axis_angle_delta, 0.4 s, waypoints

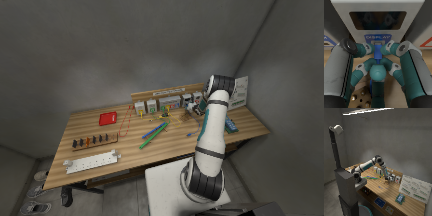R 678 -262 59, 78 -1 -63, -51 -58 -63, 22, tips 0 -22 146, 19 -6 146, 4 12 143, 12 -17 93, -12 0 143. Base. Head -14 49. Camera 14 166 878, 64 -16 -75, -24 -97 0

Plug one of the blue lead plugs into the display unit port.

position: 1.2 0.0 0.3; rotation: -0.19 -0.96 0.23 0.8; gripper: 0.7; thumb: 0.0 0.0 0.0; index: 0.0 0.0 0.0; middle: -0.4 -0.9 -0.5; ring: 0.0 0.0 0.0; little: 1.1 0.2 -0.6
base: 0.0 0.0 0.0
head: 0.1 0.0
